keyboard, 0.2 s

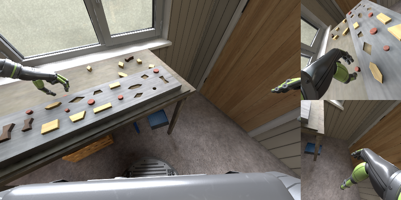R 459 265 201, 0 100 1, 12 -1 99, 96, tips 15 -12 123, 21 106 124, 4 106 125, -13 107 122, -28 104 102. L -441 352 340, 0 100 1, -78 1 -63, 37, tips 15 -21 124, 24 -73 125, 6 -73 126, -10 -40 66, -21 -39 60. Base. Head -2 51. Camera 426, 0 78 63, 100 0 0

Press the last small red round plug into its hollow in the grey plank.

-
